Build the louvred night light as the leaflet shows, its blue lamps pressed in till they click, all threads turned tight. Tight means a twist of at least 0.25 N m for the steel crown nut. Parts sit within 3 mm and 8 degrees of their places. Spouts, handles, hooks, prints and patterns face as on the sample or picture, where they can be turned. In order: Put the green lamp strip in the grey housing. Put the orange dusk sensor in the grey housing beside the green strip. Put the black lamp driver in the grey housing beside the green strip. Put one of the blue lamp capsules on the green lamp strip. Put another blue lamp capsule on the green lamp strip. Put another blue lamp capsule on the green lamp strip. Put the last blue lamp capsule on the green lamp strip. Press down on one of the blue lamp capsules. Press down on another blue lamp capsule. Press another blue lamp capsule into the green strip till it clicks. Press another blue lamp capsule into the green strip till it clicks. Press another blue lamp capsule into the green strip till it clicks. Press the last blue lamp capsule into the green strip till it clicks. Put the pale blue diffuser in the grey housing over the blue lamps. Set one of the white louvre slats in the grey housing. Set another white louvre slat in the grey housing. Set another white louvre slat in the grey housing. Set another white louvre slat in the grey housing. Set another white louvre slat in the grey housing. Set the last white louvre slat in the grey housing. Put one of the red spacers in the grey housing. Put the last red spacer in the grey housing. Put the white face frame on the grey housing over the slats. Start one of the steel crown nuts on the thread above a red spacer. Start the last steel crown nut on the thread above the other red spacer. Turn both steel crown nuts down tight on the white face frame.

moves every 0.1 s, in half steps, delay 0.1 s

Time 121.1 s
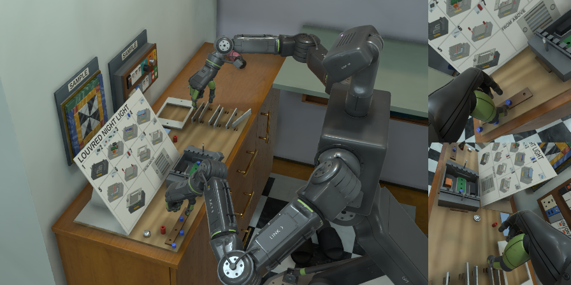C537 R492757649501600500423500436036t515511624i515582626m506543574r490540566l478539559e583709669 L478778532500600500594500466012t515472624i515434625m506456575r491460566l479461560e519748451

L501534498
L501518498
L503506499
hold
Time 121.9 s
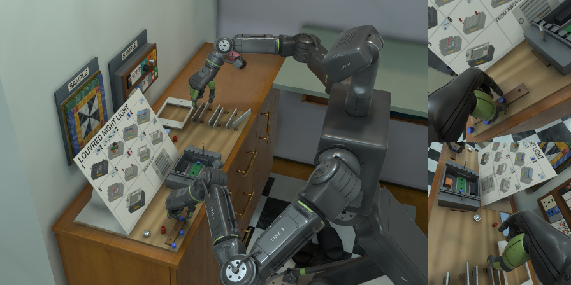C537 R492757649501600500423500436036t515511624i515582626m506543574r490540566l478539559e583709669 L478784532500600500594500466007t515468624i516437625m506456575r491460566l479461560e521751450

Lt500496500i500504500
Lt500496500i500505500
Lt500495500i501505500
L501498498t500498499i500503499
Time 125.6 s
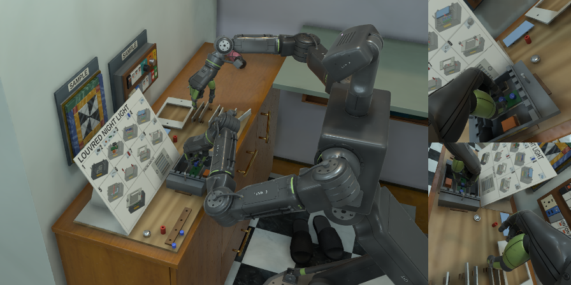C537 R492757649501600500423500436036t515511624i515582626m506543574r490540566l478539559e583709669 L488778590498600501594502467000t515463624i516441625m506455563r490457556l478458551e510748506

L502498494507500505500
L504498495507500505500
L503498497507500505500
L503500497507500505500
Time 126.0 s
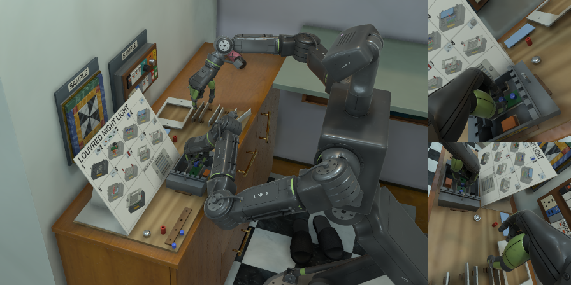C537 R492757649501600500423500436036t515511624i515582626m506543574r490540566l478539559e583709669 L488778590495600504594506467000t515463624i516441625m506455563r490457556l478458551e510749504

L501502496507500505500
L501506496
L501508496
L501510498
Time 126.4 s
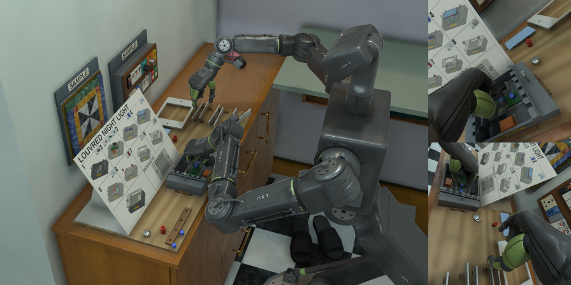C537 R492757649501600500423500436036t515511624i515582626m506543574r490540566l478539559e583709669 L488780590492599508594510467000t515463624i516441625m506455563r490457556l478458551e511751502

L501508498
L503504499
hold
hold
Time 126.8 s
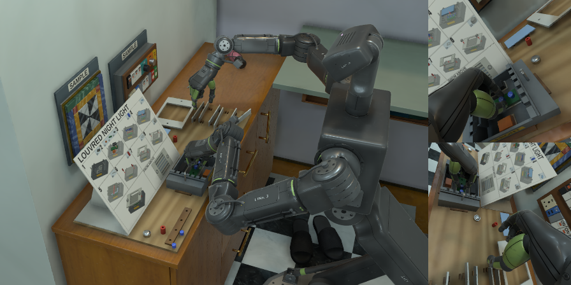C537 R492757649501600500423500436036t515511624i515582626m506543574r490540566l478539559e583709669 L488781590492599508594510467000t515463624i516441625m506455563r490457556l478458551e511752502

L501488498
L501478498
L503480499
hold
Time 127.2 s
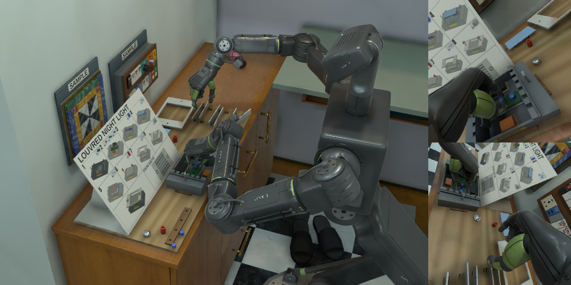C537 R492757649501600500423500436036t515511624i515582626m506543574r490540566l478539559e583709669 L488778590493599508594510467000t515463624i516441625m506455563r490457556l478458551e510751502

hold
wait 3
L500498496
hold
hold
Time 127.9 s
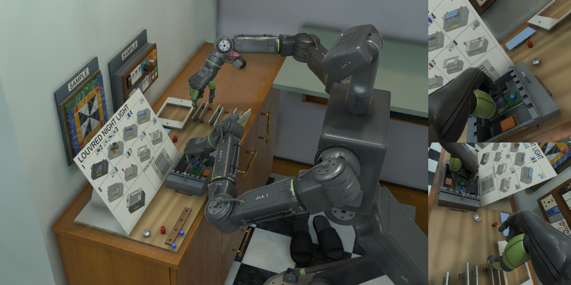C537 R492757649501600500423500436036t515511624i515582626m506543574r490540566l478539559e583709669 L488778590492599508594510467000t515463624i516441625m506455563r490457556l478458551e510751502

L501496498
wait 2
L501498498504500500500
L501500496506500500500
L501500496506500500500
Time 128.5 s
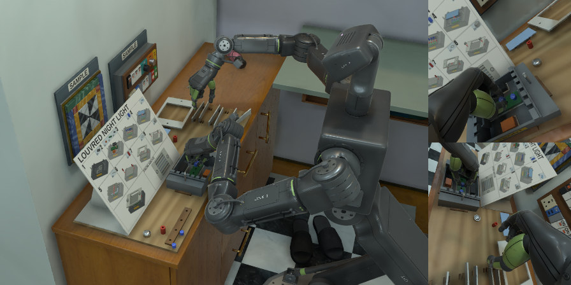C537 R492757649501600500423500436036t515511624i515582626m506543574r490540566l478539559e583709669 L488778590493599510594510467000t515463624i516441625m506455563r490457556l478458551e510751502

L501502496506500500500
L501506496
L501510496
L503510499
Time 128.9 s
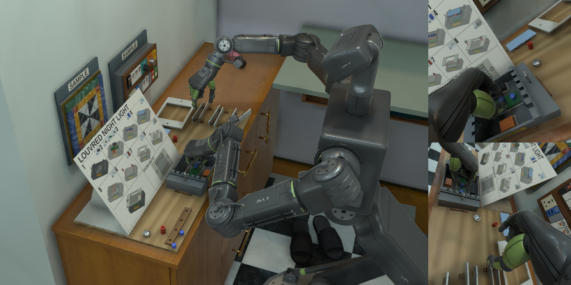C537 R492757649501600500423500436036t515511624i515582626m506543574r490540566l478539559e583709669 L488779590493599513594511467000t515463624i516441625m506455563r490457556l478458551e511752500

L501508498
L501504498
hold
hold
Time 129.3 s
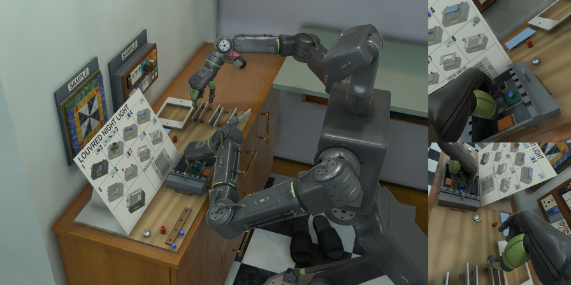C537 R492757649501600500423500436036t515511624i515582626m506543574r490540566l478539559e583709669 L488781590492599513594511467000t515463624i516441625m506455563r490457556l478458551e511753499

L501488498
L501478498e490486503
L503480499
hold
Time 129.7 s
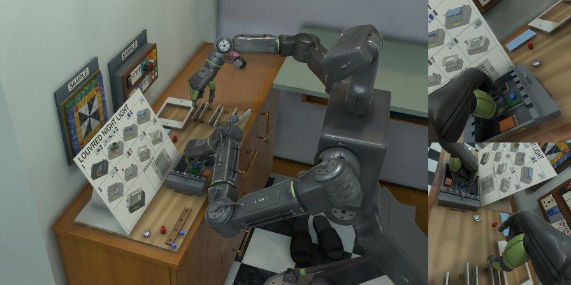C537 R492757649501600500423500436036t515511624i515582626m506543574r490540566l478539559e583709669 L487778590492599513594512467000t515463624i516441625m506455563r490457556l478458551e511752500

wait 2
L501500498
L499502497497500501500
L499506497
L500508500
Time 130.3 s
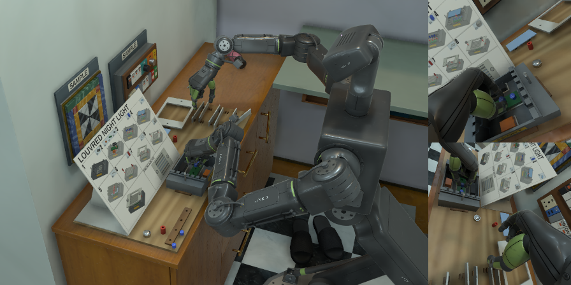C537 R492757649501600500423500436036t515511624i515582626m506543574r490540566l478539559e583709669 L488779590492599512594511467000t515463624i516441625m506455563r490457556l478458551e510751500

L503510499
L501510496
hold
hold
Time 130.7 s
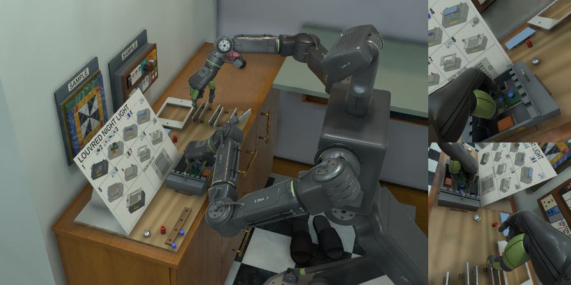C537 R492757649501600500423500436036t515511624i515582626m506543574r490540566l478539559e583709669 L488781590492599512594511467000t515463624i516441625m506455563r490457556l478458551e511752500

L501502498
hold
Lt502492498i502510497
Lt501497499i501503499
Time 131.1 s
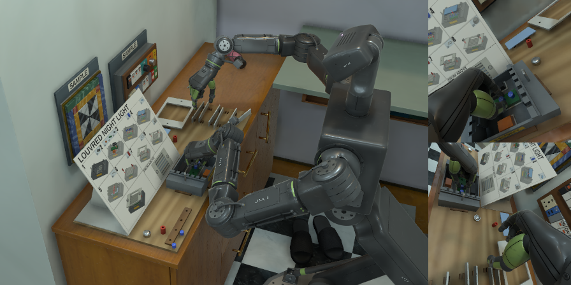C537 R492757649501600500423500436036t515511624i515582626m506543574r490540566l478539559e583709669 L488781590492599512594511467000t515463624i516441625m506455563r490457556l478458551e511752500

Lt500501500i500499500
Lt500503500i499497500
Lt500506500i499496500
hold
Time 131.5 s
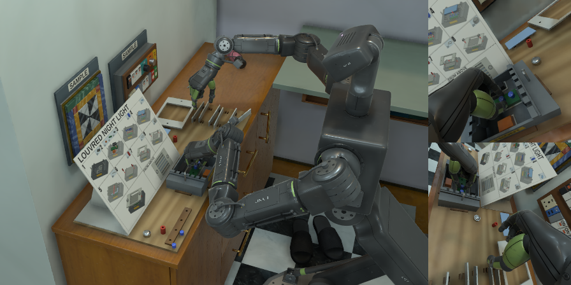C537 R492757649501600500423500436036t515511624i515582626m506543574r490540566l478539559e583709669 L487781590492599512594511467001t516464624i516439626m506455563r490457556l478458551e511752500

hold
Lt500505501
L501498498t500505501
L501484498t500505501
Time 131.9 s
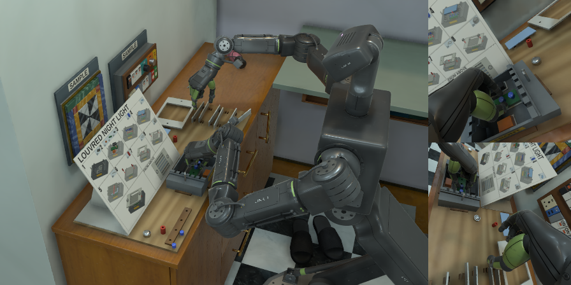C537 R492757649501600500423500436036t515511624i515582626m506543574r490540566l478539559e583709669 L487781590492599512594511467006t516467623i515436626m506455563r490457556l478458551e511752500

L501466496m500500502r500501502l500501501
L502454494t500501500m500503504r500503503l501503503
L504452489t500501500i500498500m500501507r500502506l500502505
L507462460498500499500m500500504r500501504
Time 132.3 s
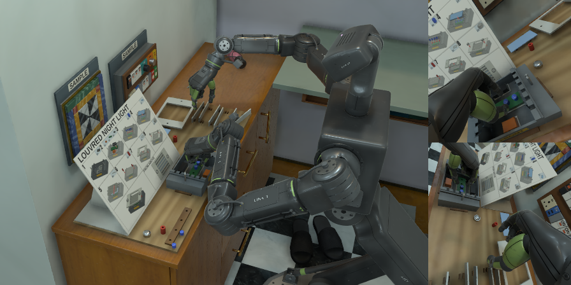C537 R492757649501600500423500436036t515511624i515582626m506543574r490540566l478539559e583709669 L487775589492599512594511467010t515471624i515435626m506456564r490459558l478460552e510750500

L510474429496500499500m500500503r500500503l500500502e488492446
L510484410495500496500m500500502r500500502l501500502e491496428
L510486404495500496500m500500502r500500502e496498419
L507492400495500496500m500500502r500500502e503498413
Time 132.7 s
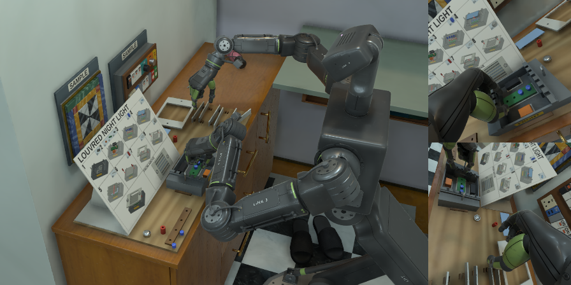C537 R492757649501600500423500436036t515511624i515582626m506543574r490540566l478539559e583709669 L489769577493599510594510467011t515472624i515433626m506457569r490460562l478461556e508749491

L504494399495500496500m500500502r500500502l500500502
L495496398495500496500m500500502r500500502
L491498398495500496500m500500502r500500502l500500502
L486502401495500496500m500500502
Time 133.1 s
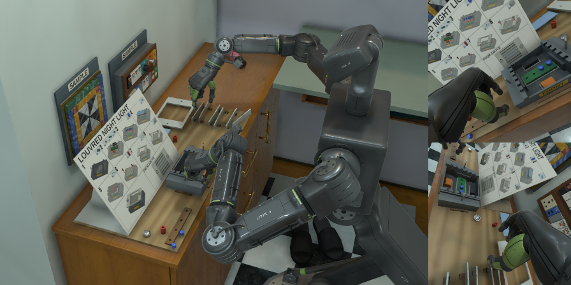C537 R492757649501600500423500436036t515511624i515582626m506543574r490540566l478539559e583709669 L489768555495600507594506467011t515472624i515433626m506457572r490460565l479461558e509748471

L483506402495500496500m500499502
L478512404495500496500e534472404
L472518408
L471522417496500499500
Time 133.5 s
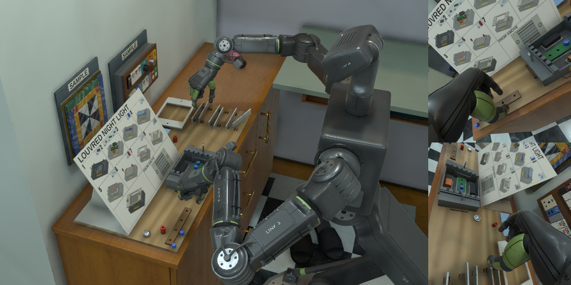C537 R492757649501600500423500436036t515511624i515582626m506543574r490540566l478539559e583709669 L486770535498600503594503467012t515472624i515433626m506457574r490460566l479461559e516744451

L474522428496500499500
L479516447497500497500
L485510467
L493504485
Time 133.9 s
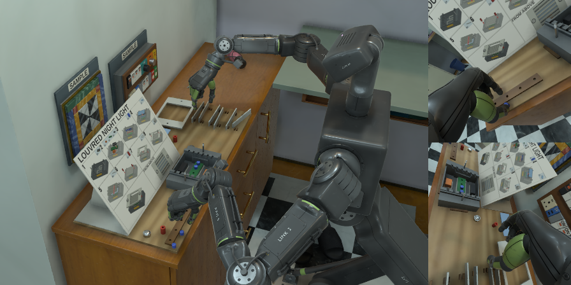C537 R492757649501600500423500436036t515511624i515582626m506543574r490540566l478539559e583709669 L480775519500600501594500466012t515472624i515433626m506457574r490460566l479461559e524739437

hold
hold
L503498499
hold
L503508499
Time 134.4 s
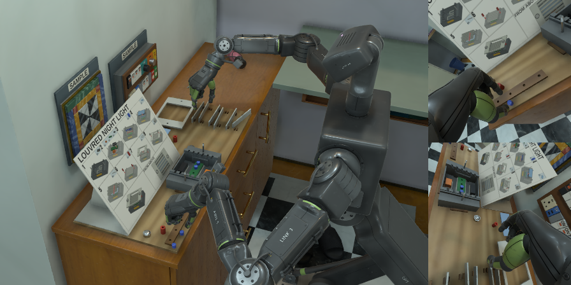C537 R492757649501600500423500436036t515511624i515582626m506543574r490540566l478539559e583709669 L479775517500600501594500466012t515472624i515433626m506457574r490460566l479461559e525738436

L502526501
L500538500
L501538498
L501526498499500502500
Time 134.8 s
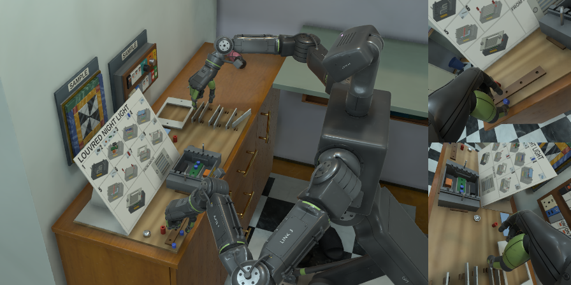C537 R492757649501600500423500436036t515511624i515582626m506543574r490540566l478539559e583709669 L479781518500600501594500466012t515472624i515433626m506457574r490460566l479461559e526740436

hold
hold
hold
L503500499t500495500i500506500
hold
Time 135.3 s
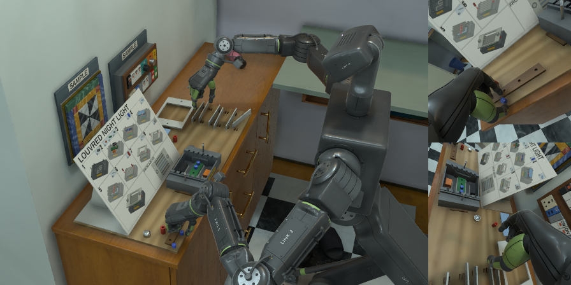C537 R492757649501600500423500436036t515511624i515582626m506543574r490540566l478539559e583709669 L479784518499600500594501466011t515472624i515434626m506457574r490460566l479461559e526741436

Li500507500
Lt500496500i501508499
Lt499496500i500503499
Lt499496500
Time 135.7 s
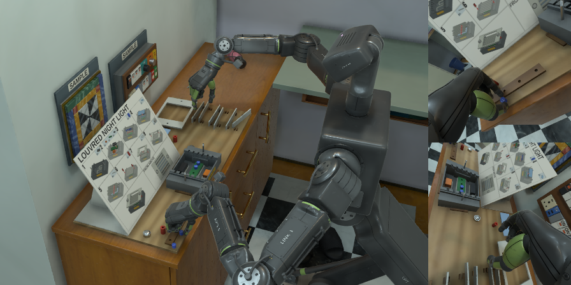C537 R492757649501600500423500436036t515511624i515582626m506543574r490540566l478539559e583709669 L479783518499600500594501466003t516466624i515440626m506456574r490460566l479461559e526741436

Lt500498499i501504499
Lt501494498i501510498m500500498r500500499l500500499
Lt502490496i503515495m500500497r500500497l501500497
Lt502488496i503515495m500500497
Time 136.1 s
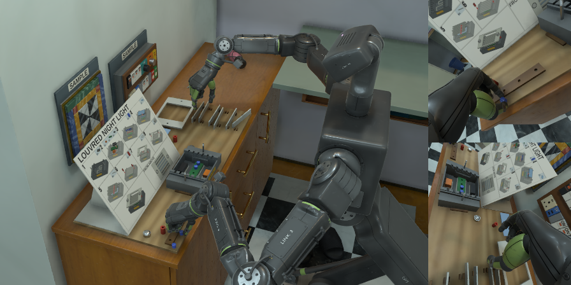C537 R492757649501600500423500436036t515511624i515582626m506543574r490540566l478539559e583709669 L479784518499600500594501466001t515465624i516442626m506456572r490460565l479461558e526741436

L503490499t502487496m500500497r500500497
L503468499m500500497r500500497l500500498
L500452500i501512496m500500497l500500498
L500452500m500500497r500500497l500500498
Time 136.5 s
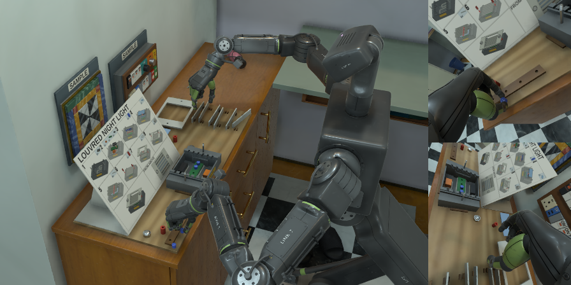C537 R492757649501600500423500436036t515511624i515582626m506543574r490540566l478539559e583709669 L479780518500600500594500466000t515465624i517443626m506456569r491460562l479461556e526741436

L501466498m500500497r500500497l500499498
L501482498
Lm500500497r499499497l500499498
hold
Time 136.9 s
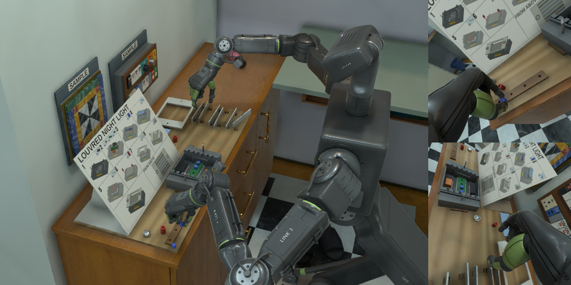C537 R492757649501600500423500436036t515511624i515582626m506543574r490540566l478539559e583709669 L479774517500600500594500466000t515465624i516443626m507456566r491460559l479460553e524738436

hold
L508488518t503487496m500499498r500499499l500499499
L518478539502500501500e474506531
L527468564
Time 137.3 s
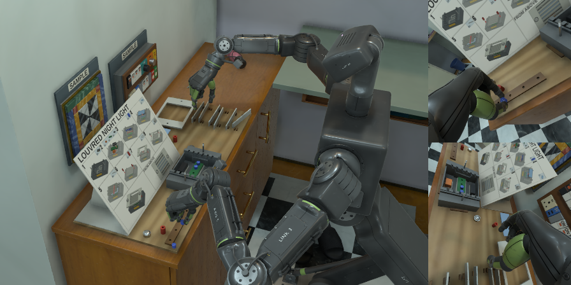C537 R492757649501600500423500436036t515511624i515582626m506543574r490540566l478539559e583709669 L480773520500600501594501466001t516465624i516443626m507455563r490459557l478459552e523739437

L533462578504500501500r500498499
L532464591
L526474597503500503500
L520484601503500503500
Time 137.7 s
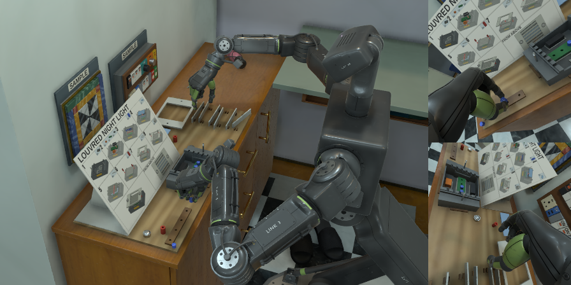C537 R492757649501600500423500436036t515511624i515582626m506543574r490540566l478539559e583709669 L486766538499600503594502466001t516465624i516443626m507455563r490457556l478458551e514742452

L513492601504500501500e468510603
L507500601504500501500e477506600
L501508601504500501500e485506597
L495516599506500502500e494508592
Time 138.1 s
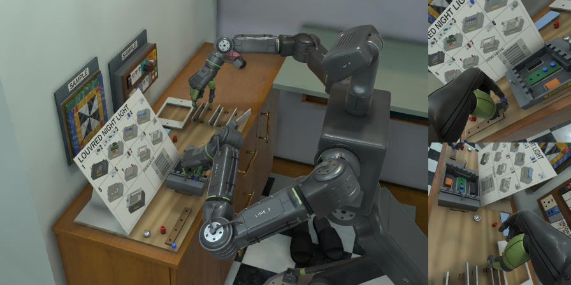C537 R492757649501600500423500436036t515511624i515582626m506543574r490540566l478539559e583709669 L488765560497600505594504466001t516465624i516443626m507455563r490457556l478458551e507745474

L490520595505500504500e499506583
L487522585
L488524572504500501500
L492530544504500501500
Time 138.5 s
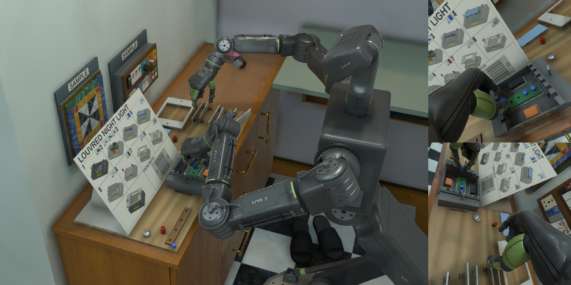C537 R492757649501600500423500436036t515511624i515582626m506543574r490540566l478539559e583709669 L486770580496600507594506467001t516465624i516443626m507455563r490457556l478458551e506746493

L496534516
L500530500
L501520496
L501510496
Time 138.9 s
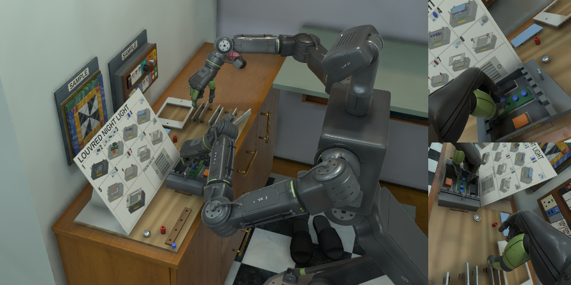C537 R492757649501600500423500436036t515511624i515582626m506543574r490540566l478539559e583709669 L485777584496600508594507467001t516465624i516443626m507455563r490457556l478458551e509749497

hold
hold
hold
L501498498498500499500
L501500498496500500500
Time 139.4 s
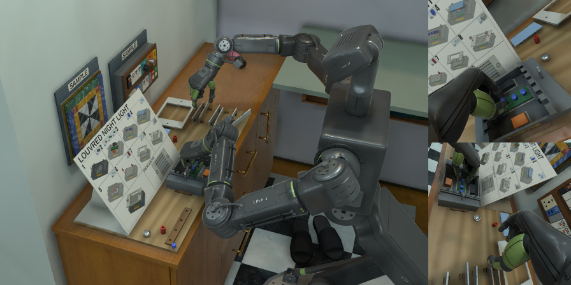C537 R492757649501600500423500436036t515511624i515582626m506543574r490540566l478539559e583709669 L485778584496600508594507467001t516465624i516443626m507455563r490457556l478458551e509750497

L503504499496500500500
L503510499
L503510499
L501508496
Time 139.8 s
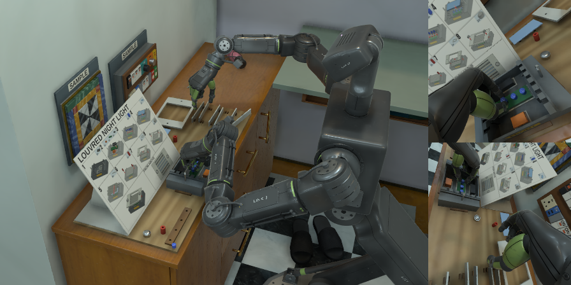C537 R492757649501600500423500436036t515511624i515582626m506543574r490540566l478539559e583709669 L485779584496600505594506467001t516465624i516443626m507455563r490457556l478458551e509750498

L501504496
hold
hold
Lt501493498i501506498
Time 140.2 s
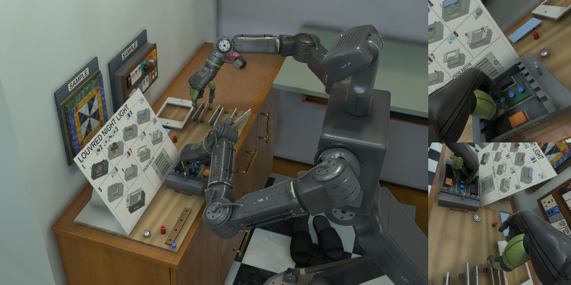C537 R492757649501600500423500436036t515511624i515582626m506543574r490540566l478539559e583709669 L485780584496600506594506467001t516465624i516443626m507455563r490457556l478458551e509750497

Lt500501500i500501500
Lt500502500i500498500
Lt500504500i499496500
Lt500505500i499493500m500500502r500501502l500501502
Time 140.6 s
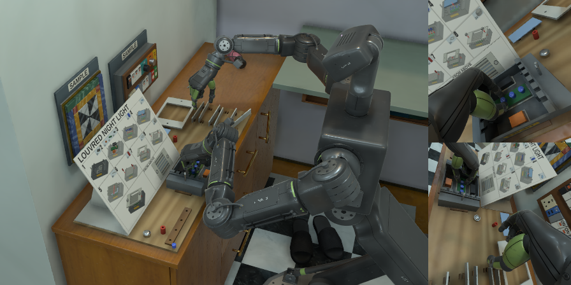C537 R492757649501600500423500436036t515511624i515582626m506543574r490540566l478539559e583709669 L485780584496600506594506467003t516467624i516442626m507455563r490457556l478458551e509750497

L501498498i499494500m500503504r500503503l500501504
Lt499502500i499497500m500500505r500502506l500501503
Lm500502506r500501503l501502503
L501490498m500500507r500500502l501502503
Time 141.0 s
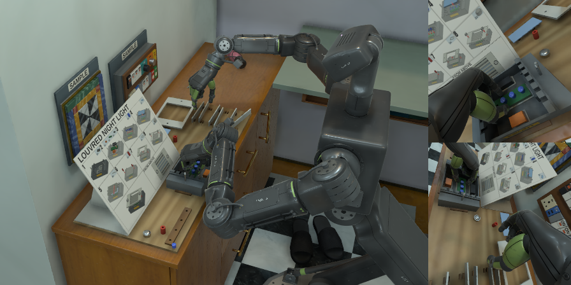C537 R492757649501600500423500436036t515511624i515582626m506543574r490540566l478539559e583709669 L485780584496600505594506467010t515471624i515435626m507456567r490460560l478460555e509750497

L501476498t500499500r500500502l501501503
L501462496
L500456494m499499502r500500502l500500502e488476504
L493458474498500499500t500502500i500499499r500500502
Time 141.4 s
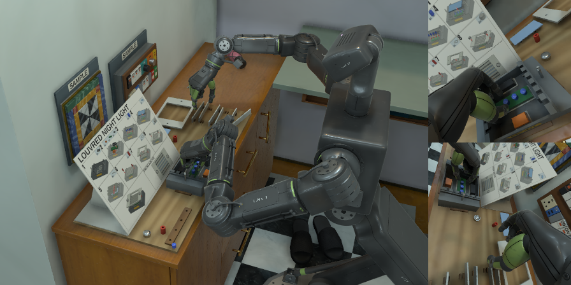C537 R492757649501600500423500436036t515511624i515582626m506543574r490540566l478539559e583709669 L485776584496600506594506467009t515471624i515435626m507457573r490459563l479461558e508749498

L481462444496500500500r500500502
L473468417494500500500r500500502
L470470403494500500500i500499500r500500502
L470478397494500500500e495482411
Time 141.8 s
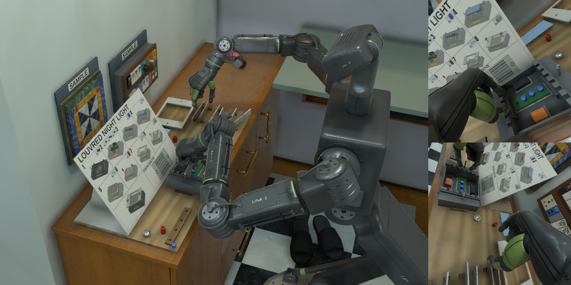C537 R492757649501600500423500436036t515511624i515582626m506543574r490540566l478539559e583709669 L481769574496600503594505467012t515472624i515435625m506456574r490460565l478461559e506745490

L476484393494500500500
L480490392494500500500
L485496392492500499500
L487500393492500499500
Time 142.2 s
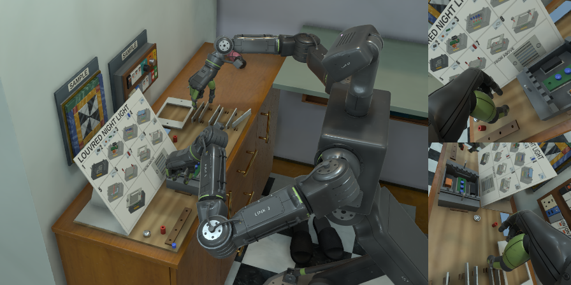C537 R492757649501600500423500436036t515511624i515582626m506543574r490540566l478539559e583709669 L476765552495600498594504466012t515472624i515435625m506456574r490460566l478461559e506741470

L489508391492500499500
L494516391493500502500
L499524393493498502500e548480405
L504530399494498500500
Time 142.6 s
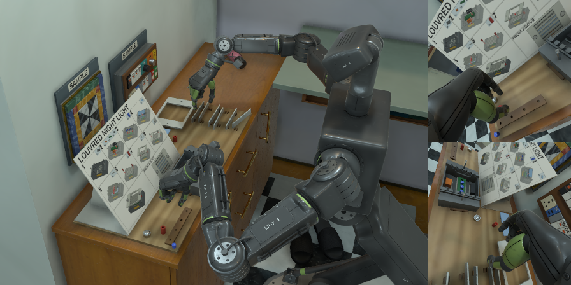C537 R492757649501600500423500436036t515511624i515582626m506543574r490540566l478539559e583709669 L473767528495600493594502466012t515472624i515435625m506456574r490460566l478461559e514739450

L505532408494500500500
L504528427494500500500
L504520448
L503512469498500499500
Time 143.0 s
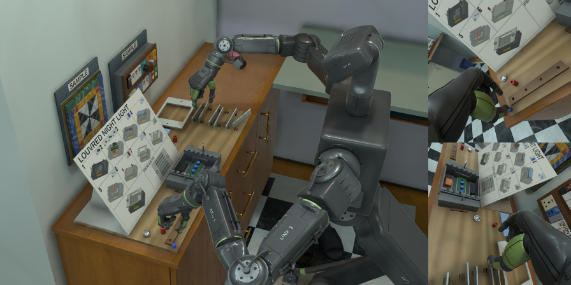C537 R492757649501600500423500436036t515511624i515582626m506543574r490540566l478539559e583709669 L474774509495599488594501467012t515472624i515435625m506456574r490460566l478461559e524734434

hold
hold
hold
hold
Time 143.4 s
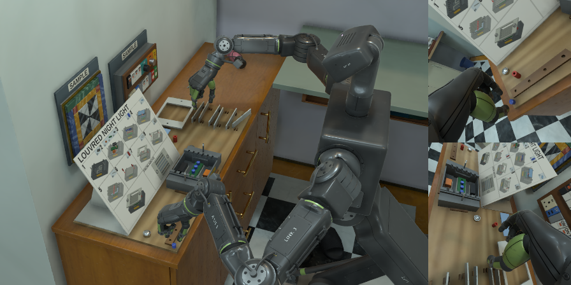C537 R492757649501600500423500436036t515511624i515582626m506543574r490540566l478539559e583709669 L474775505495599487594500466012t515472624i515435625m506456574r490460566l478461559e527733431

hold
L504498501
hold
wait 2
L501516498
